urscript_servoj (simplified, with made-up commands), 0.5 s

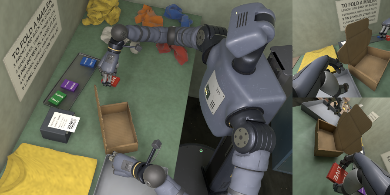R joints 14 49 -3 112 76 -83 -34, 463 -297 108, 2 -2 -100, 54 84 0, 45, tips 15 16 125, 24 76 125, 7 76 125, -10 43 56, -22 42 51. L joints 24 51 -35 125 57 -53 35, 458 110 121, -6 -48 -88, -92 37 -14, 35, tips 15 -22 124, 24 -72 125, 7 -72 126, -10 -40 66, -21 -40 59. Torso joints 690. Base. Camera 547 645 1246, -16 -58 -80, -98 17 7
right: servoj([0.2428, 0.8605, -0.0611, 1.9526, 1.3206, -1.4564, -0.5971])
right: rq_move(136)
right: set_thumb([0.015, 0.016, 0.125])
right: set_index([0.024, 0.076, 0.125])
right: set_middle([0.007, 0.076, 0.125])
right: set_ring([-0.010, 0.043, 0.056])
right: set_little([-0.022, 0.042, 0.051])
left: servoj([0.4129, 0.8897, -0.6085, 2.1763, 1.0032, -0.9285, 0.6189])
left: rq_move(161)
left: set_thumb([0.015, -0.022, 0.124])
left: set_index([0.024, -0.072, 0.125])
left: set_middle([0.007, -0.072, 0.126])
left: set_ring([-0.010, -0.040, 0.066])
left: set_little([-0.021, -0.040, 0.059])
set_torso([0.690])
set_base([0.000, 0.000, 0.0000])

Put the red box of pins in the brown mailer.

right: servoj([0.4373, 0.7062, -0.3160, 1.9588, 1.3257, -1.5523, -0.6594])
right: rq_move(175)
right: set_thumb([0.016, 0.031, 0.122])
right: set_index([0.023, 0.069, 0.124])
right: set_middle([0.006, 0.067, 0.123])
right: set_little([-0.021, 0.042, 0.051])
left: rq_move(160)
left: set_index([0.023, -0.072, 0.126])
left: set_middle([0.006, -0.073, 0.126])
set_base([0.000, 0.000, 0.0002])
